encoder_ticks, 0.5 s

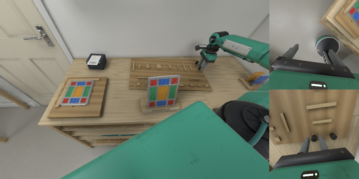R joints 88 92 -98 78 -88 80 -77, 424 -761 50, -1 -1 -100, 89 -45 0, 34. L joints 126 83 -100 127 110 -108 47, 384 400 274, 0 0 -100, 0 -100 0, 110. Torso joints 585. Base. Head -28 52. Camera 119 -36 549, 54 -29 -79, -47 -88 0
3055,3098,928,2940,1042,2963,1168,34,3482,2989,914,3492,3298,822,2582,110,585,0,0,2048,1729,2637

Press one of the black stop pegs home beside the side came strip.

3046,3095,923,2936,1046,2951,1166,0,3482,2989,914,3492,3298,822,2582,110,585,0,0,2048,1730,2637
